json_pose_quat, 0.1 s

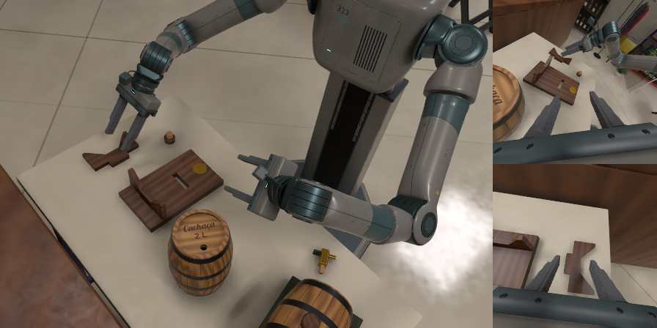R 618 -422 76, 56 -11 -82, -19 -98 0, 68. L 595 -29 219, -23 -78 -58, -82 -17 55, 68. Base. Camera 1167 328 1101, -54 -32 -78, -59 80 8
{"right": {"position": [0.618, -0.422, 0.076], "rotation": [0.029, 0.949, -0.091, 0.299], "gripper": 0.068}, "left": {"position": [0.595, -0.029, 0.219], "rotation": [0.442, 0.754, -0.470, 0.123], "gripper": 0.068}, "base": [0.000, 0.000, 0.000]}

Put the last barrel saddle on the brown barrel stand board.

{"right": {"position": [0.619, -0.422, 0.072]}}
